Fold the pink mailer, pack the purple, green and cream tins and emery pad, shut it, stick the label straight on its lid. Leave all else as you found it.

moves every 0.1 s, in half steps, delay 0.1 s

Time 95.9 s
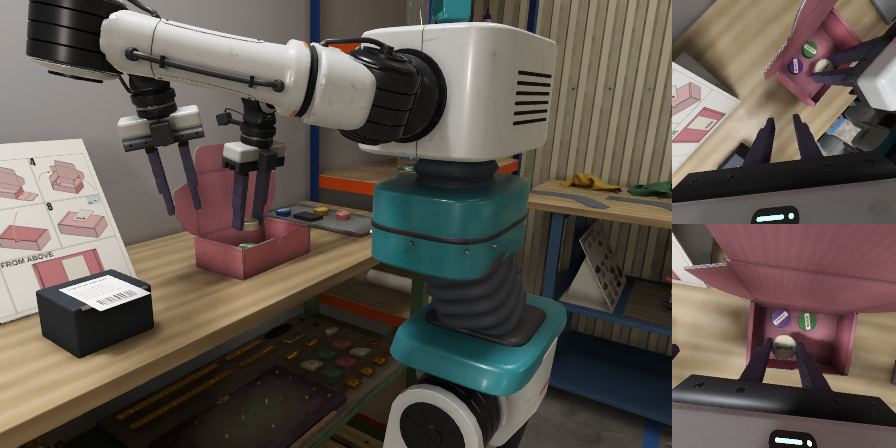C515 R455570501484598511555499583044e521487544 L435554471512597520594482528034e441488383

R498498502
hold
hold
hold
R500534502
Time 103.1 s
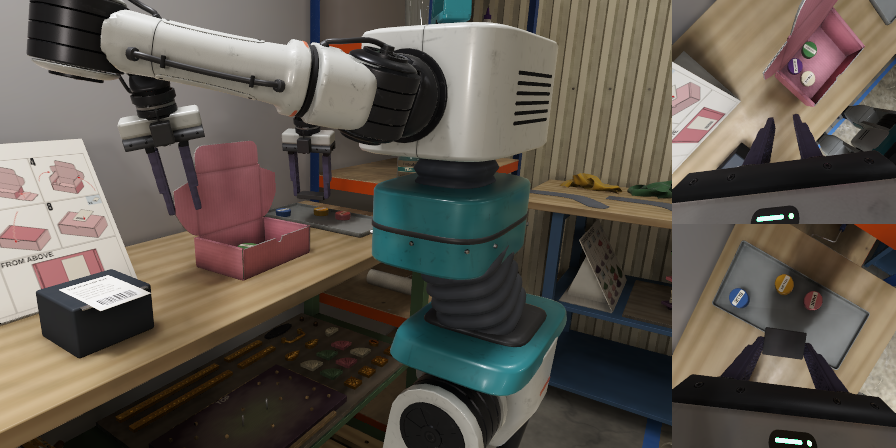C515 R485569580505598521597501474074e556487573 L435554471513597521594482528034e441488383

R479500394500440498500
R467502394500440500500
R457502395498440500500e454498477
R453502396498440498500e447496470
R452502396498440500500e444498466
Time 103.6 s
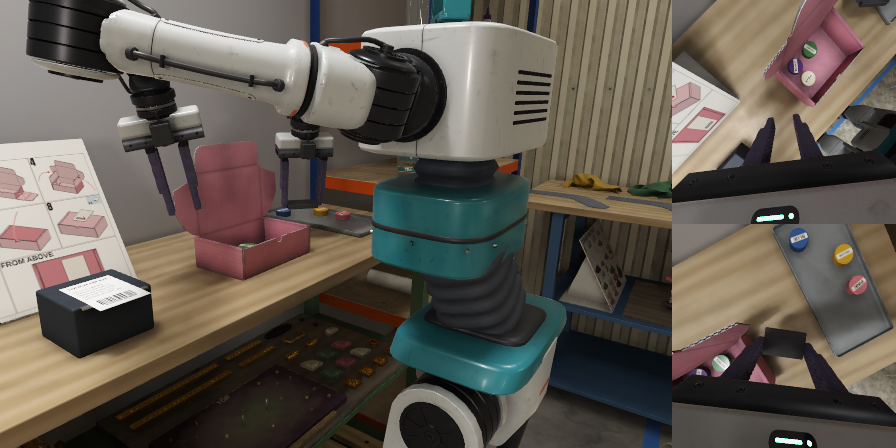C515 R479569548492598520593500537074e549485569 L435554471513597520594482528034e441488383

R453502396500440500500e446504466
R453502396500440500500e446506462
R457502404498444500500e449504459
R475502441498466500500e472504476
R491500481
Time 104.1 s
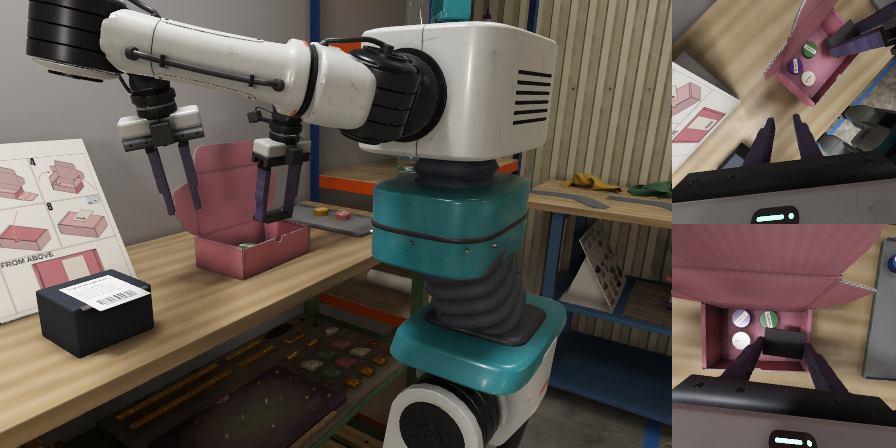C515 R466570519484598512558499582074e533485558 L435554471513597520594482528034e441488383

hold
R500500502
hold
hold
hold
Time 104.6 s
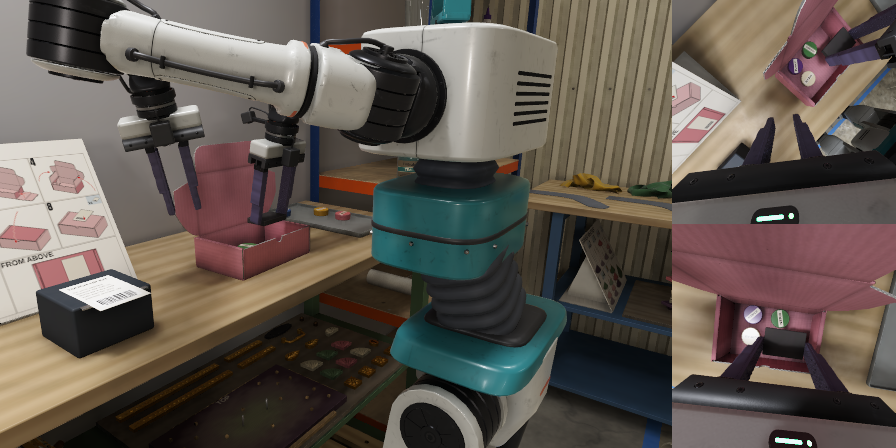C515 R465570517483598511554500584074e532486557 L435554471513597520594482528034e441488383

hold
hold
R502500502
hold
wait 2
R500534500
